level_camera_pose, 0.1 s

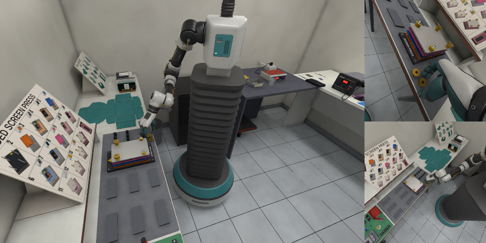R -180 681 778, 0 100 0, -60 0 -80, 38, tips 15 20 124, 24 73 125, 6 73 125, -10 40 66, -22 39 59. Base. Camera 702, 2 60 80, 100 -3 0
R455670444500600500440500420038t500500500i500500500m500500500r500500500l500500500 B500500500

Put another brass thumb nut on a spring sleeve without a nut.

R455672444500600500440500420038l501500500
